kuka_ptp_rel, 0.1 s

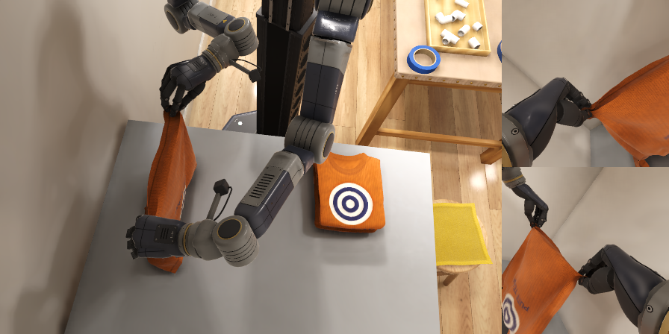R joints -71 -2 -1 114 -82 -92 68, 377 -34 1135, 68 -21 -71, 68 -21 71, 0, tips 13 37 125, 21 51 126, 2 52 126, -12 48 122, -28 49 109. L joints 17 50 -19 56 75 -74 -67, 647 90 1130, 21 -45 -87, -37 79 -50, 0, tips 13 -38 124, 21 -50 125, 5 -49 125, -13 -47 121, -28 -49 109. Torso joints 750. Base. Camera 666 375 1890, -32 -22 -92, -53 85 -1

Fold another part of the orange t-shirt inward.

R: PTP_REL {A1 -0.25, A2 0.39, A3 -0.43, A4 -0.86, A5 0.53, A6 -0.40, A7 0.48}
R: GRIP(0.4)
L: PTP_REL {A1 0.67, A2 -0.65, A3 -0.09, A4 0.50, A5 -0.32, A6 -0.43, A7 -0.43}
